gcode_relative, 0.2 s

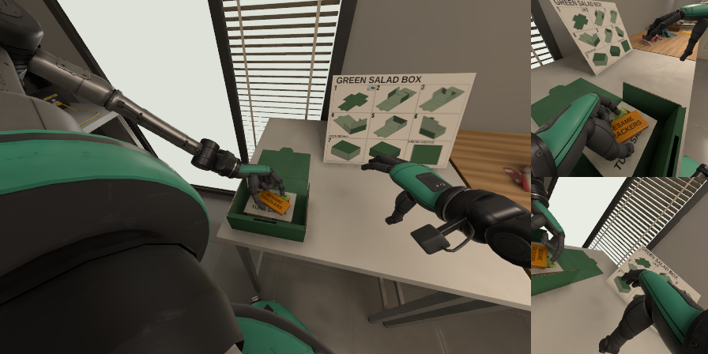R 454 44 997, 26 34 -90, 54 72 43, 96, tips 15 -18 119, 21 112 121, 4 113 122, -12 113 119, -28 110 98. L 335 268 912, -9 -57 -81, -99 17 -1, 41, tips 16 -9 125, 15 -85 125, 6 -44 69, -10 -41 61, -22 -40 56. Base. Head 41 42. Camera 101 55 1334, 49 49 -72, 66 -75 -6

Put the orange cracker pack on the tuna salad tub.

T2 G91 G1 X0.0 Y0.0 Z0.0 A0.0 B0.0 C0.0 S40.9
T2 M100 (middle) 0.0 0.8 2.5
